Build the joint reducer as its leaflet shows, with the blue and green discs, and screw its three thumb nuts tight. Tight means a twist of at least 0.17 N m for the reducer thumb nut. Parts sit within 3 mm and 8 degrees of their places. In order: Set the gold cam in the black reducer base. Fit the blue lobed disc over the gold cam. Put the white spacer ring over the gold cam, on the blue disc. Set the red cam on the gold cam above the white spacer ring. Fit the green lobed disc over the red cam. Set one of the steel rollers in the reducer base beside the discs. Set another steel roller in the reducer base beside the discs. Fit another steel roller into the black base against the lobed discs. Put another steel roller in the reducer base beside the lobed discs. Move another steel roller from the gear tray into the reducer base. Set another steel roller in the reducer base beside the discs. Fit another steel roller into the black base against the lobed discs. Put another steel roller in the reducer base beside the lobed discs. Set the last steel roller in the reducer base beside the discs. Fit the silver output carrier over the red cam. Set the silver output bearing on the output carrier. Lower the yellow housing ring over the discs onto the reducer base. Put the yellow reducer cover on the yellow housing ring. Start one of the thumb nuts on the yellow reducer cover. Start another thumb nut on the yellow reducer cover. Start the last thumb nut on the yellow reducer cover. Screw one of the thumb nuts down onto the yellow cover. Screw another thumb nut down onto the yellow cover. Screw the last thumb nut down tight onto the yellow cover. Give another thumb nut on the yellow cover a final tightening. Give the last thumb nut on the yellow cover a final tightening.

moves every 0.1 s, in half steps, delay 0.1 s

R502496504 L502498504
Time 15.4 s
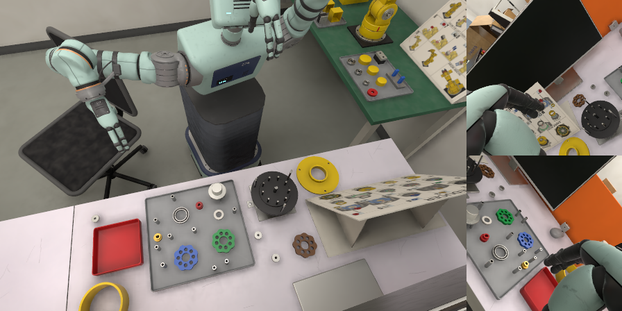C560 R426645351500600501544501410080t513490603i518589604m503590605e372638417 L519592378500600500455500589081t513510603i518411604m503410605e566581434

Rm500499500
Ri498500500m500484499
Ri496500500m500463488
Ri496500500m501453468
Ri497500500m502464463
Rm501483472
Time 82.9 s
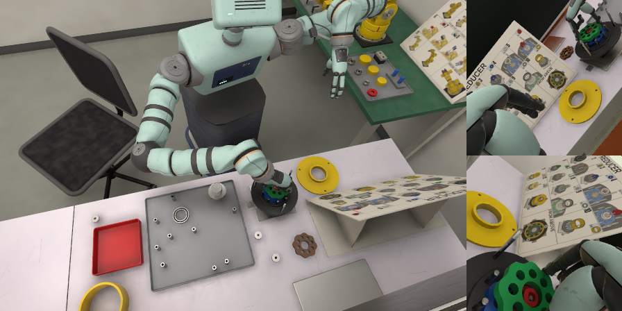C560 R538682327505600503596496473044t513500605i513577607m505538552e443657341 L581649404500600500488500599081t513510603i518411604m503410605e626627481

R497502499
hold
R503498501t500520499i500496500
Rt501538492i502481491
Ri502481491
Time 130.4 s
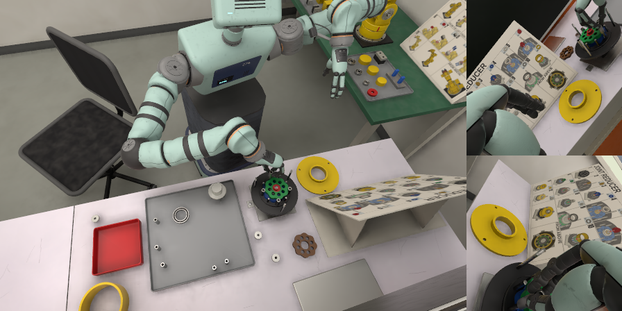C560 R533677339505600499597494475001t513532604i520543605m504548605e437654342 L581649404500600500488500599081t513510603i518411604m503410605e626626481

R497510499
R497514499
R498514501
R498510501
R499506503
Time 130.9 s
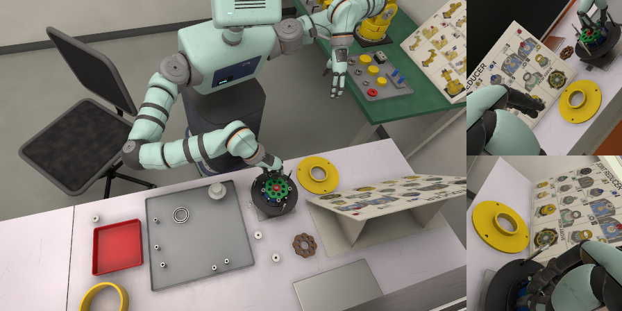C560 R533681339505600499597494475001t512531604i520543605m504548605e436656342 L581649404500600500488500599081t513510603i518411604m503410605e626626481

R500504504
R499502503
hold
hold
Rt498508497m501493496
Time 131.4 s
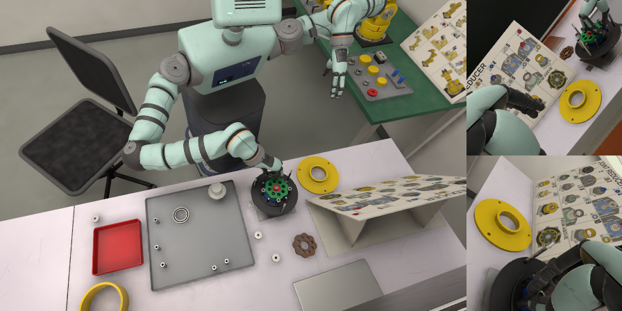C560 R533682339505600499597494475001t512531604i520543605m504548605e436657342 L581649404500600500488500599081t513510603i518411604m503410605e626626481

Rt499503499i500499500m500498499
Rt500499500i500501500m499500500
Rt500499500i500502500m499501500
Rt500498500i500503500m500501500
Rt500498500i500503500m500502500
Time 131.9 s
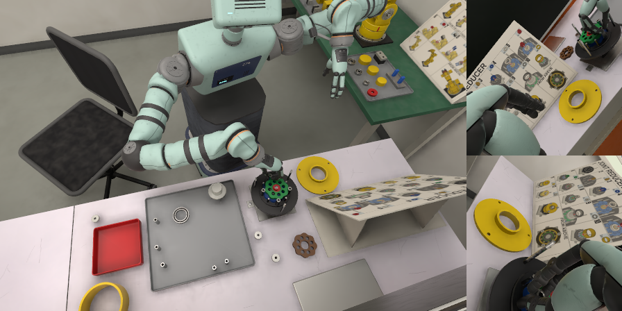C560 R533682339505600499597494475005t512530604i520544605m504550605e436657342 L581649404500600500488500599081t513510603i518411604m503410605e626626481

R499496503t500494500i500508500m500505500
R499490503i500509500
R496470502i500508501m501503500
R491448499t501499501
R471438493500506500500m501500500
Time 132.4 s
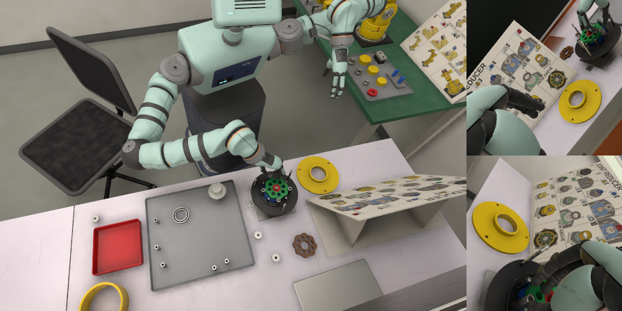C560 R532678339505600498597494475018t512524604i520554605m504555605e436655342 L581649404500600500488500599081t513510603i518411604m503410605e626626481

R445440484500510500500t501500500i500501500
R423466476501512502500
R410496471503516501500
R404514469503518501500
R405518466501516502500
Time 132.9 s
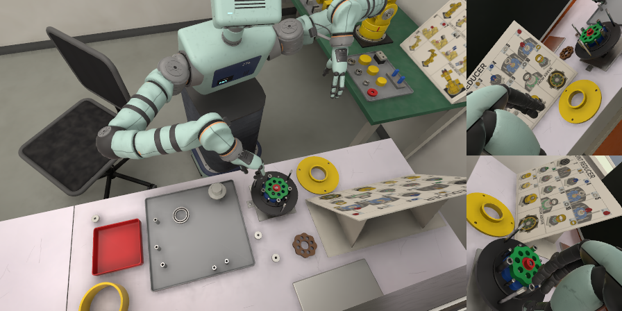C560 R514670333505600499593495464018t513524604i520555605m505555605e422647347 L581649404500600500488500599081t513510603i518411604m503410605e626626481

R406518468502516504500
R405518471502518504500
R404518469501518502500
R406518468501516502500
R407518470502516504500
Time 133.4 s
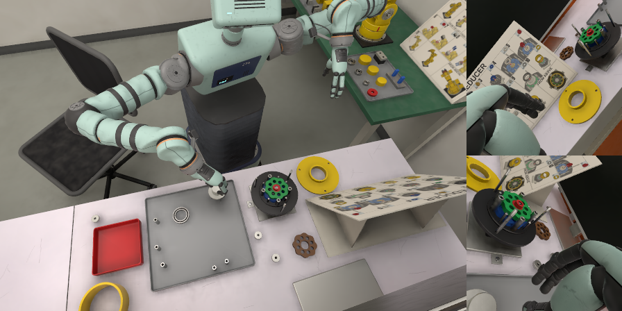C560 R488676324504600499586496449018t513524604i520555605m505555605e400641362 L581649404500600500488500599081t513510603i518411604m503410605e626626481

R407518470502518504500
R406518468501518502500
R404518469501516502500
R405518471501516502500
R407518470499518503500
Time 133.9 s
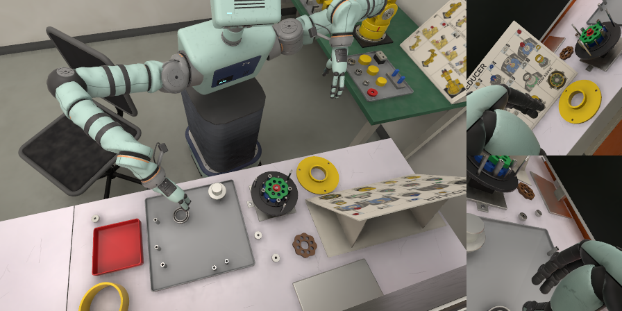C560 R462682315502600500577498436018t513524604i520555605m505555605e391626379 L581649404500600500488500599081t513510603i518411604m503410605e626626481

R410520471500516504500
R417522474502514504500
R445528484501510502500
R476532495
R492520501498502501500
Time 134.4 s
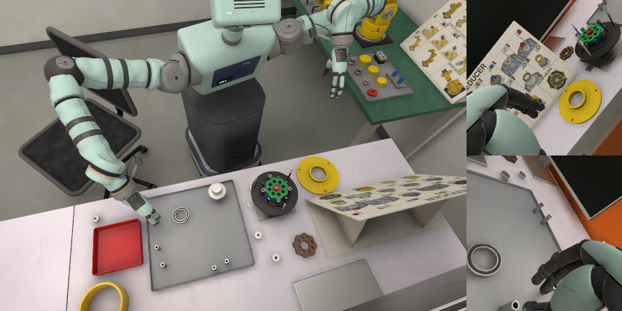C560 R443689308501600500569500427018t513524604i520555605m505555605e391621384 L581649404500600500488500599081t513510603i518411604m503410605e626626481

hold
hold
R501496502
R501500502t500497500i500503500m500503500
R501518502
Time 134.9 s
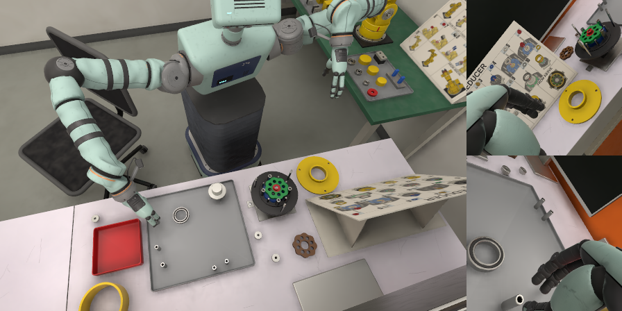C560 R442691308500600500568500427019t513524604i520555605m505555605e391621384 L581649404500600500488500599081t513510603i518411604m503410605e626626481

R501534502i500502500
R501536502
R499530503
R499516503
hold
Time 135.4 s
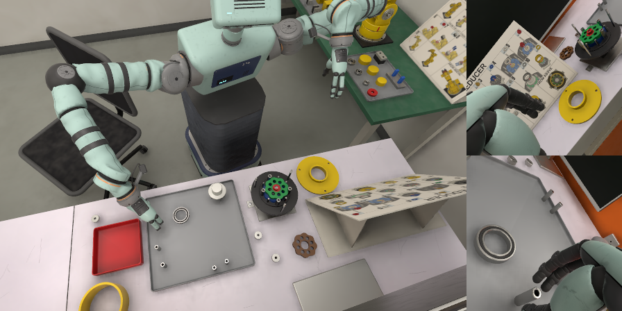C560 R442700308500600500568500427024t513521604i520558605m505558605e391624381 L581649404500600500488500599081t513510603i518411604m503410605e626626481

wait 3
R499496503t500502500i500497500m500497500
Rt500504500i500495500m500495500
Ri500495500m500495500
Rt500504501i500495500m500495500
Ri500495500m500495500
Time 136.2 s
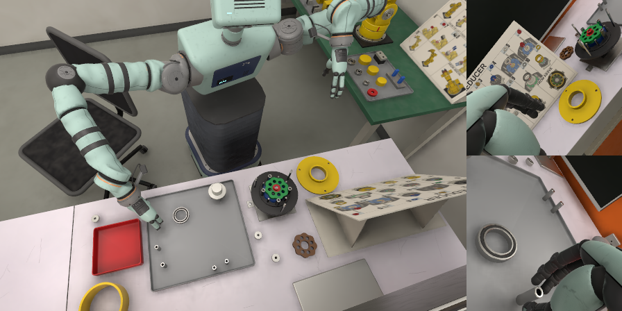C560 R442700308500600500568500427017t513524604i520554605m505554605e391624381 L581649404500600500488500599081t513510603i518411604m503410605e626626481

Rt500504500i500494500m500495500
Rt500506500i500494500m500494500
Rt500506500i500494500m500494500
Rt500501500i500494500m500496500
R501490502t500505498i499497498m500498498
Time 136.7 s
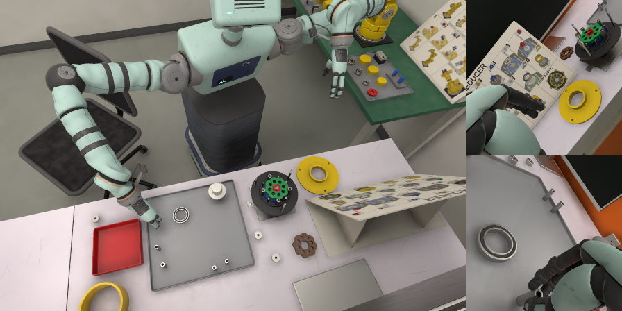C560 R442700308500600500568500427005t513529605i520547606m505547606e391624381 L581649404500600500488500599081t513510603i518411604m503410605e626626481

R506470504t501511496i498496498m500496497
R517452508500496500500t501516494i498496497m500495496
R548448516500490500500t501512496m500496498
R579454523499486498500
R593458526499484498500m499494497
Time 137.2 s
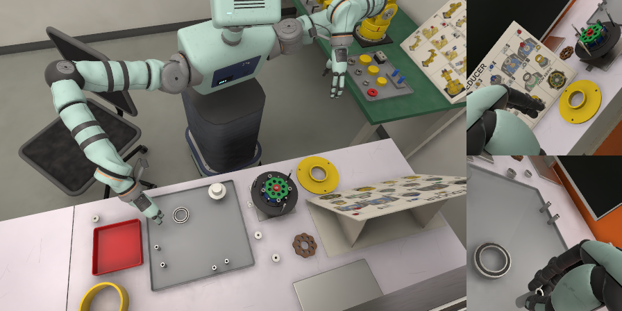C560 R448692310500600500571500429003t513531604i520546605m505547605e391623382 L581649404500600500488500599081t513510603i518411604m503410605e626626481

R596460527499484498500t501512496i499493498
R596460527498484496500
R596460527498484496500
R596460527497482499500i498493497e531564435
R596460527497482499500
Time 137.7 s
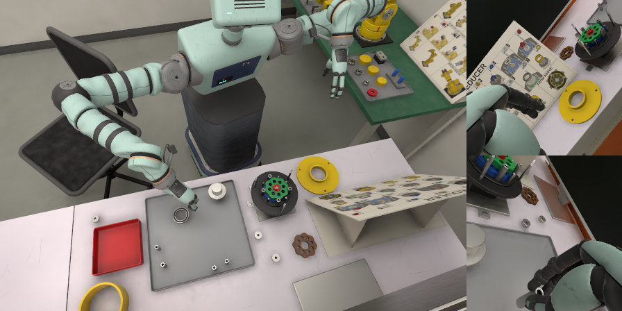C560 R474682316502600499581498441002t513531604i520546606m505546605e393634371 L581649404500600500488500599081t513510603i518411604m503410605e626626481

R597460528498484496500t500509497i498495498m500495498
R597460528498484496500t500507497i499496498m501496498
R597460528499482498500
R596460527497482499500m500496498
R594460527497484497500
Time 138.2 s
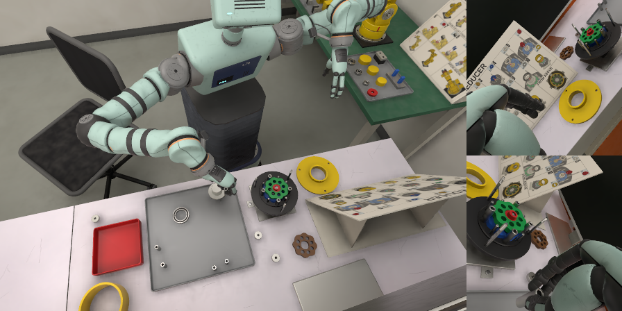C560 R501671323503600498589496455003t513530604i520546605m506546605e410646353 L581649404500600500488500599081t513510603i518411604m503410605e626626481

R594460527497484497500
R595460529497484497500t500510497i499495498
R595462529498484496500t500511497m500495498
R594476527498482496500t500512496i499494498m500494497
R591496525497484497500
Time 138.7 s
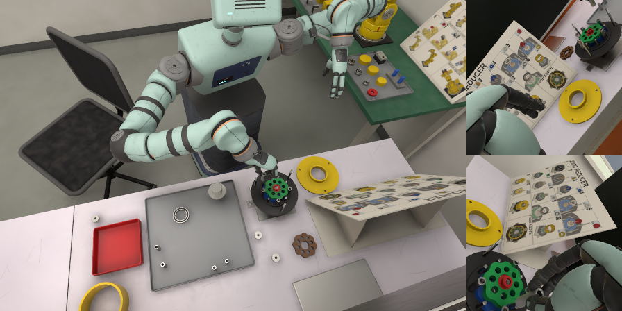C560 R528661330505600496595494469003t513530604i520545605m505546605e435645343 L581649404500600500488500599081t513510603i518411604m503410605e626626481

R571530520497488497500i498494498
R547558515497492497500
R522564506499496498500
R505550502
R499526503
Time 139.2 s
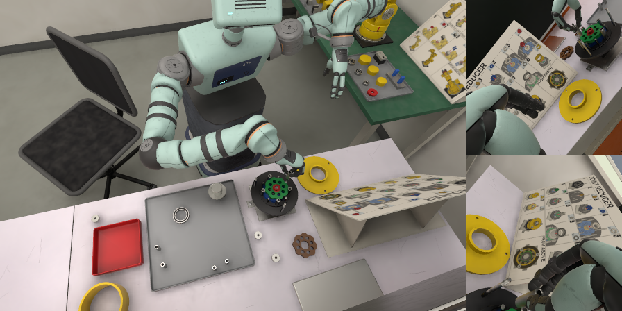C560 R545671334506600495598493479003t513531604i520546605m505546605e450652341 L582649404500600500488500599081t513510603i518411604m503410605e626626481

R496506502499500498500
hold
hold
R501506502503500501500
R502514504
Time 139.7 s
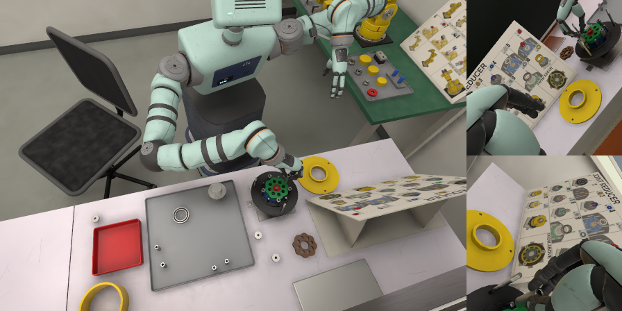C560 R545675334507600495598492479003t513531604i520546605m505546605e449654341 L582649404500600500488500599081t513510603i518411604m503410605e626626481

R501510502
R498504501
hold
R496498500
R496500500
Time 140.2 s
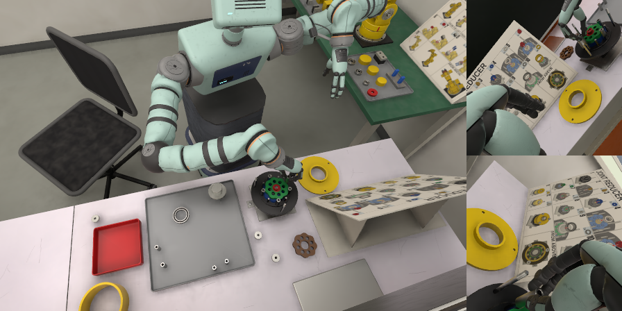C560 R546677335506600496598493479003t513531604i520546605m505546605e450656341 L582649404500600500488500599081t513510603i518411604m503410605e626626481

R498502501
R499508503
R499514503
R498516501
R498514501
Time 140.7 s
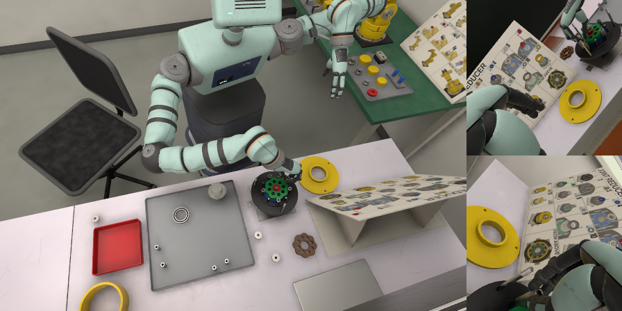C560 R546680335506600497598493479003t513531604i520546605m505546605e449657341 L582649404500600500488500599081t513510603i518411604m503410605e626626481

R499508503
hold
hold
hold
Rt501506499i499497499m500497499
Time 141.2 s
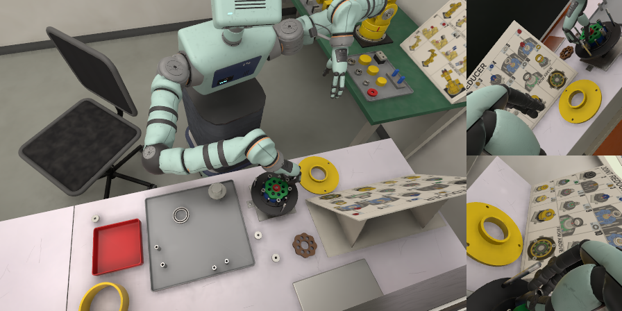C560 R546682335506600496598493479003t513531604i520546605m505546605e449659341 L582649404500600500488500599081t513510603i518411604m503410605e626626481

R498496501500498500500t500501500i500499500m500499500
Rt500499500i500501500m500501500
R498496501500500500500t500499500i500502500m500502500
Rt500498499i500502499m500502499
Rt500498500i500503500m500503500
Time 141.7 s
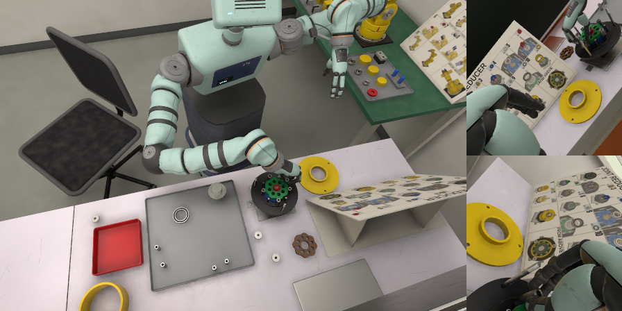C560 R546682334506600497598493480006t513529604i520547606m505548606e449659341 L582649404500600500488500599081t513510603i518411604m503410605e626626481

Rt500494500i500508500m500507500
R494492502500502500500i500507500m500506500
R484478504500506500500t500497500
R470464506502510499500
R441460510503518501500
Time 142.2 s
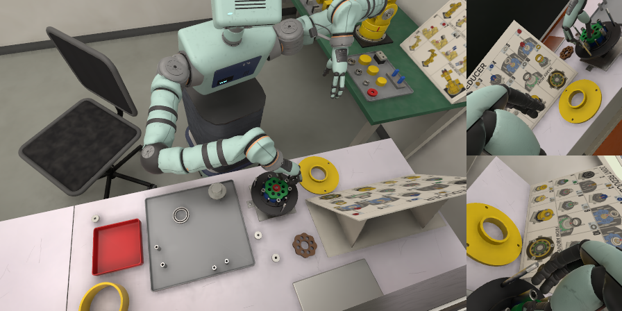C560 R544680335506600496597493478019t513523604i520555605m505555605e448657341 L582649404500600500488500599081t513510603i518411604m503410605e626626481

R416462512503526501500
R403464513503530501500
R403464513503532501500
R403464513503532501500
R403464513505530502500
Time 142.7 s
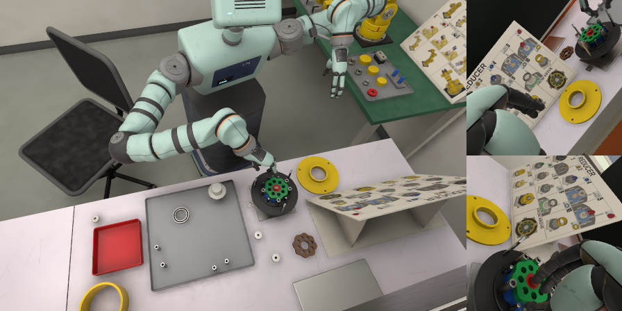C560 R523671338505600497589494455019t513523604i520555605m505555605e428647344 L581649404500600500488500599081t513510603i518411604m503410605e626626481

R401464514505530502500
R401464514503532503500
R403464513503532503500
R403464513503532503500
R403462513503532503500
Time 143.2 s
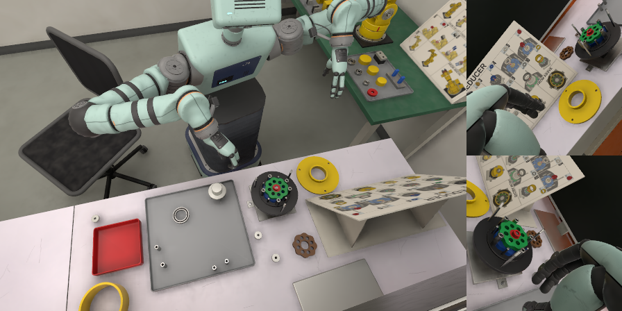C560 R497662341504600498572496431019t513523604i520555605m505555605e405634359 L581649404500600500488500599081t513510603i518411604m503410605e626626481

R403462513503532503500
R402464515503532503500
R402464515502530504500
R401464514501530502500
R403464513503532501500e472484603
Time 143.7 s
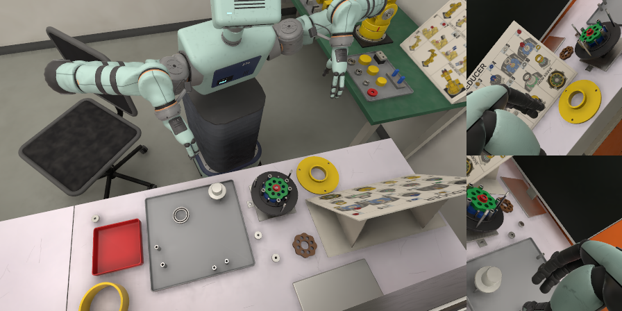C560 R471653345502600499549498413019t513523604i520555605m505555605e388623387 L581649404500600500488500599081t513510603i518411604m503410605e626626481

R406466514502532504500e481494588
R411472511502528504500
R439496509501520502500
R467518505501510502500e494510522
R488516503e496510500
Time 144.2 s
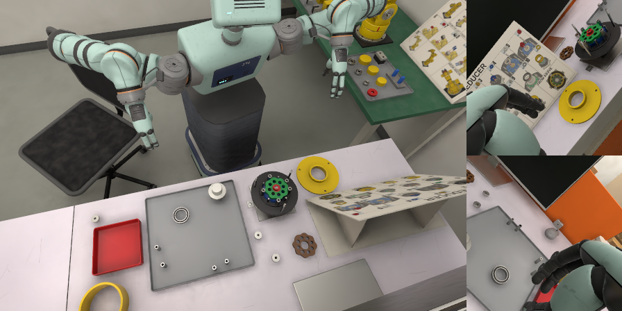C560 R448647348501600499525499403019t513523604i520555605m505555605e382621413 L581649404500600500488500599081t513510603i518411604m503410605e626626481

R496504502e499504494
hold
hold
hold
hold
B503498497
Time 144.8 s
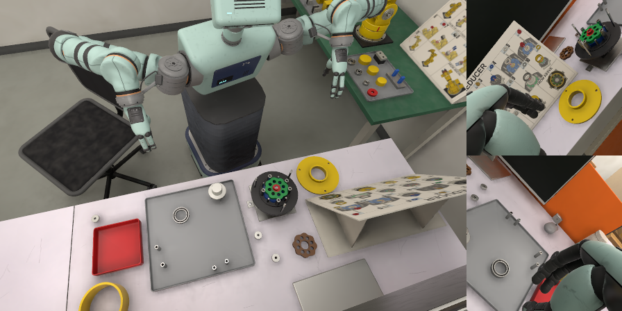C560 R446649348500600500523500403019t513523604i520555605m505555605e382623414 L581649404500600500488500599081t513510603i518411604m503410605e626627481

B512492489
B524484478
B534476468
B541470461
B545468457
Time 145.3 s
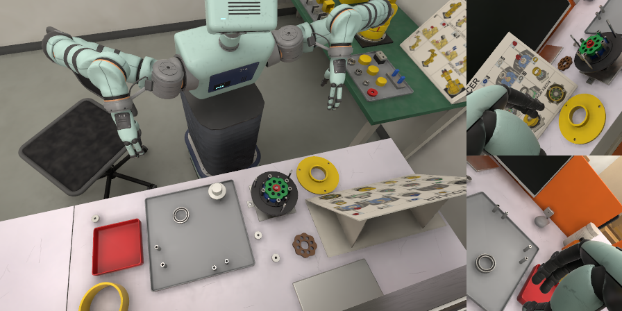C560 R437649340500600499517499401019t513523604i520555605m505555605e376623408 L576649388500600499494501600081t513510603i518411604m503410605e625627460

B545468457
B541471461
B534476468
B523484477
B511492489
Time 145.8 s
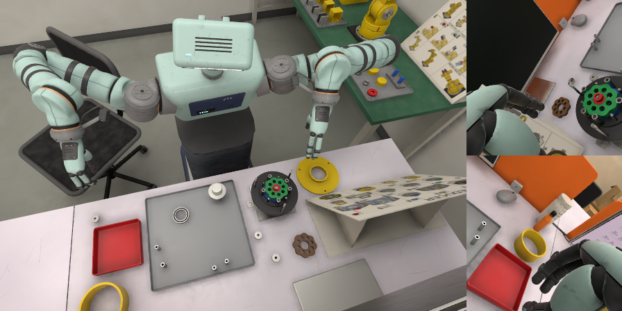C560 R411650320500600500502500400019t513523604i520555605m505555605e362623399 L555649347500600500509500600081t513510603i518411604m503410605e616626414

hold
hold
hold
hold
R498502494
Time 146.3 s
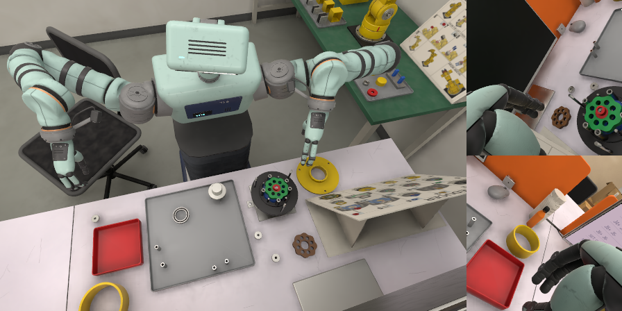C560 R408649320500600499500499400019t513523604i520555605m505555605e360623398 L553649344500600499511501599081t513510603i518411604m503410605e614626408

hold
hold
hold
hold
R511490495500496500500t500498500i500502500m500502500 L511484506500496500500
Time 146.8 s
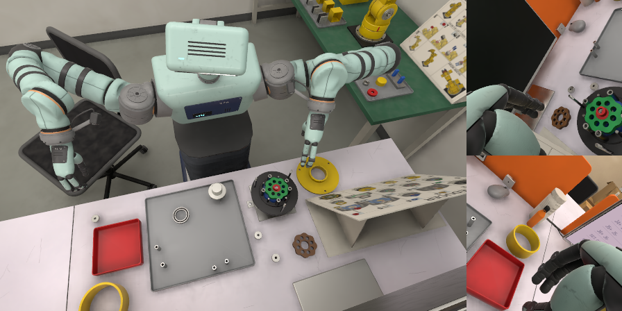C560 R408649319500600500500500400019t513523604i520555605m505555605e360623398 L553649343500600500511501599081t513510603i518411604m503410605e614626408

R528484488500488500500 L524472511500490500500
R552502480500480500500m500502500 L549478523500480500500
R574526471500472500500 L571492533500472500500
R585536466500466500500 L581500537500468500500
R587538463498466501500 L582500539500466500500
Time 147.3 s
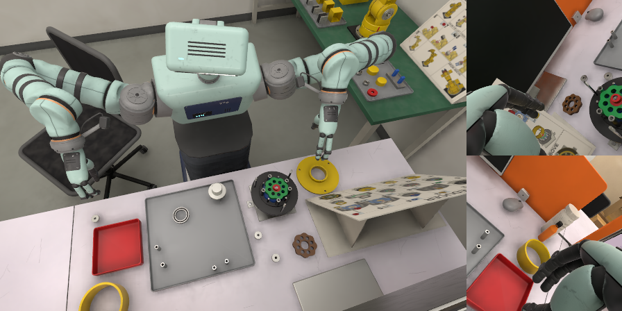C560 R419651314500600500515500401023t513522604i520557605m505557605e360622385 L563646347500600499497501600081t513510603i518411604m503410605e613625421

R587538463497466499500 L582498539502466499500e469496587
R587540463499466498500 L581498537502466499500e472502573
R587540463499466498500 L583500537499466498500e470502563
R587538463497466499500 L583500537501468497500e470500556
R587538463497466499500 L579500538502468499500e473500544
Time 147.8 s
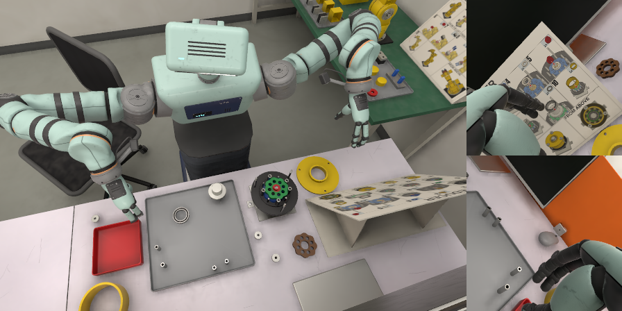C560 R443662303500600500546500411023t513522604i520557605m505558605e364629353 L586647357499600499465500594081t513510603i518411604m503410605e604624446

R585538464499466498500 L574502536501470497500e477502534
R585538464500466500500e560544416 L554508525501478497500e485502521
R587540463498466501500 L530514515501486497500
R587538463497466499500 L514508507
R584538462497468499500 L503502503500498500500
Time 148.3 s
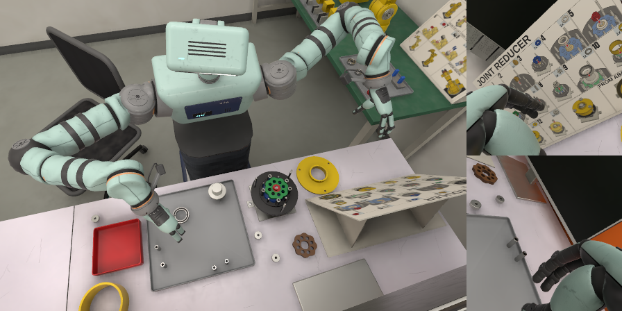C560 R467673293499600501572501430023t513522604i520557605m506558605e379641329 L602649364500600500445500583081t513510603i518411604m503410605e598625456

R584540462497468499500
R585540464497466499500
R583536465497466499500
R575534468499470498500
R555534477499478498500
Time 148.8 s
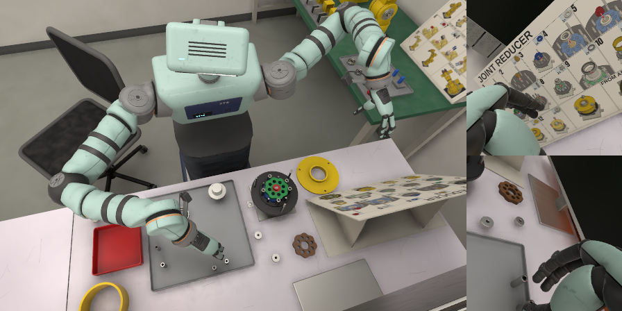C560 R490685282499600501590501456023t513522604i520557605m505558605e401654315 L603650365500600500444500583081t513510603i518411604m503410605e597625456

R529530488497488497500
R510516493
hold
R498498501498500501500
hold
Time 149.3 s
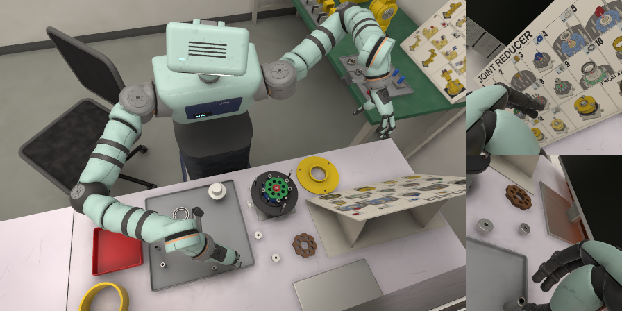C560 R499691278500600500594500466023t513522604i520557605m505558605e409659312 L603650365500600500444500583081t513510603i518411604m503410605e597625456

hold
hold
L496494502
L494492502
L497494503
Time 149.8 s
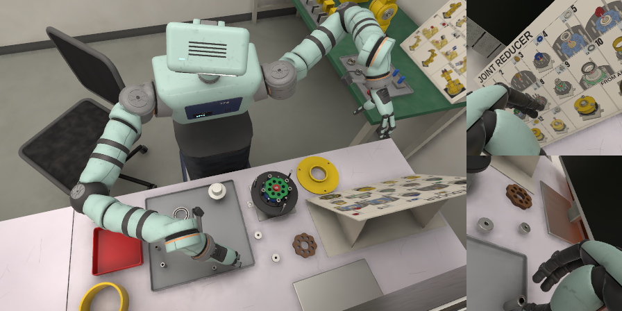C560 R499691278500600500594500466023t513522604i520557605m505558605e409659312 L603649365500600500444500583081t513510603i518411604m503410605e597625456

hold
hold
hold
R498516501
R499534498
R499538498
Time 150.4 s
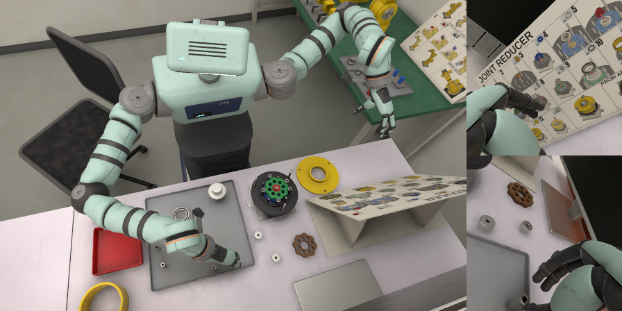C560 R499694278500600500594500466023t513522604i520557605m505558605e409660312 L603649365500600500444500583081t513510603i518411604m503410605e597625456

R500530500
R499514503
hold
hold
hold
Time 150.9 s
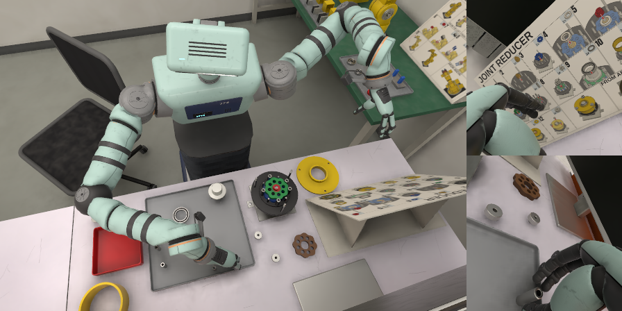C560 R499700278500600500594500466023t513522604i520557605m505558605e409664313 L603649365500600500444500583081t513510603i518411604m503410605e597625456

R498498501502498499500t500503500i500498500m500497500
Rt500505500i500496500m500495500
Ri500496500m500495500
Rt500504500i500496500m500495500
Rt500503500i500496500m500495500
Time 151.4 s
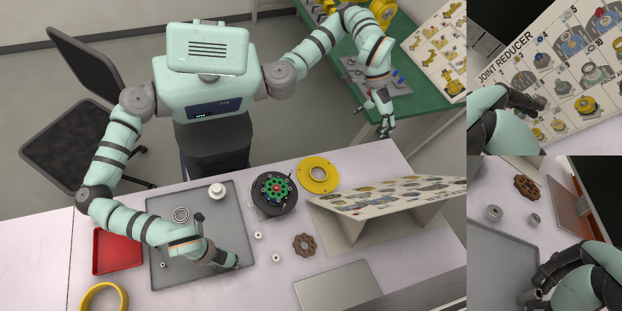C560 R499700278500600501594500467015t513526604i520554605m505553605e410664313 L603649365500600500444500583081t513510603i518411604m503410605e597625456

Rt500503500i500496500m500495500
Rt500503500i500495500m500495500
Rt500504500i500495500m500495500
R499496503t500504500i500495500m500495500
R500492504t500502499i499499499m500499499
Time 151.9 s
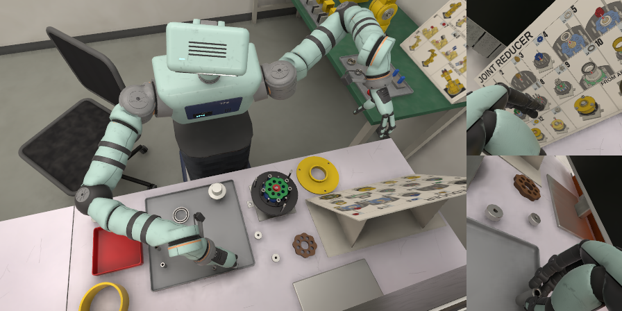C560 R499700278500600501594500467006t513529605i520548606m506546606e410664313 L603649365500600500444500583081t513510603i518411604m503410605e597625456

R505476511499494498500t501507498i499498499m499497498
R512462519499486498500t501512496i498496498m499495497
R522462532499476498500t501513495i499494498m499494497
R529466544501468497500t501513496i499493498m500493497
R534470551501464497500i499492497
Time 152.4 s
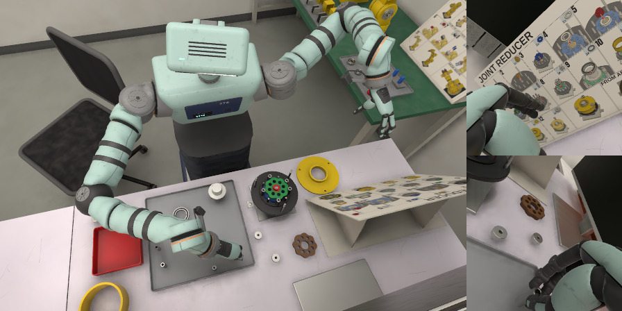C560 R503693283501600500598499480003t513531604i520548605m505545605e411662312 L603649365500600500444500583081t513510603i518411604m503410605e597625456

R536470550501464497500t500511496m500494497
R534470549501464497500
R534468549501464497500
R534468551500464496500
R534470551500464496500
